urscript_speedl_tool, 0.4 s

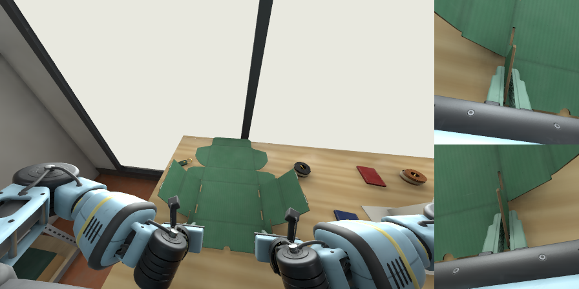R 153 498 154, 5 83 55, 99 2 -11, 9. L -85 497 179, 7 84 55, 99 -1 -10, 9. Base. Head 6 41. Camera 534, 0 65 76, 100 0 0

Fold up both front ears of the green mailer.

speedl(in_tool([-0.002, 0.009, 0.006, -0.02, 0.01, -0.01]), a=5) # right
rq_move(254) # right
speedl(in_tool([-0.002, -0.008, 0.006, 0.02, 0.00, 0.01]), a=5) # left
rq_move(255) # left
set_base([0.000, 0.000, 0.000])
set_head([0.00, 0.00])
